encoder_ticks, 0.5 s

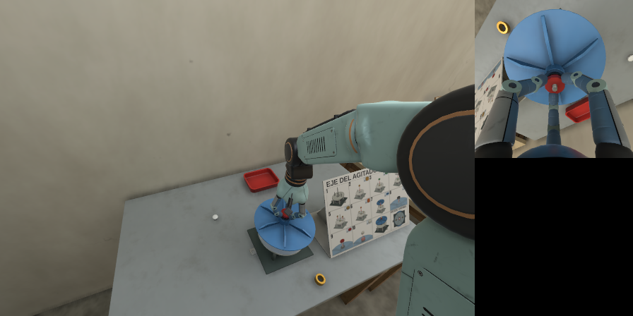R joints 1 11 112 0 49 -33, 419 -11 198, 0 -1 -100, 85 53 0, 27, tips 0 -20 147, 21 10 146, -18 10 146. Torso joints 278. Base. Camera 58 199 721, 79 -9 -61, -12 -99 0
2062,2174,3321,2046,2606,1670,27,0,-20,147,21,10,146,-18,10,146,278,0,0,2048

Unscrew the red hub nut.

2059,2174,3319,2043,2607,892,12,0,-6,141,4,2,139,0,4,138,278,0,0,2048
